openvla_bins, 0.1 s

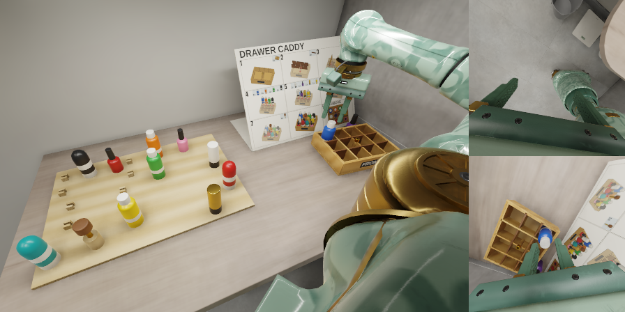R 281 -116 627, 0 75 67, -87 -33 37, 32. L -398 330 64, -1 75 67, 75 -43 50, 110. Base. Head -52 42. Camera 1285, 0 -74 -67

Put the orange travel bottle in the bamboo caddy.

112 125 123 128 128 128 110 128 128 128 128 128 128 255 128 128 128 128 128
